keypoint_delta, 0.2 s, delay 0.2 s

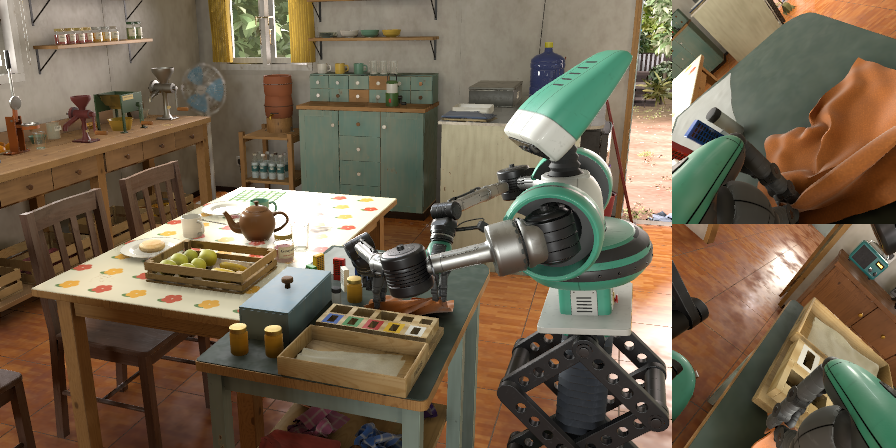R 255 709 1672, -1 100 1, -34 1 -94, 0, tips 11 44 122, 23 50 126, 6 60 123, -10 43 56, -22 42 51. L 99 762 1756, 1 100 0, -36 0 -93, 0, tips 13 -38 125, 22 -49 125, 9 -51 125, -10 -41 57, -22 -41 52. Base. Camera 1594, -1 29 96, 100 2 0

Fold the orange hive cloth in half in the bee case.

R500487500t506516492i497486494m500496498r500500500l500500500 L501472502t505473489i498513494m496511494r500498498l500500499 B500500500
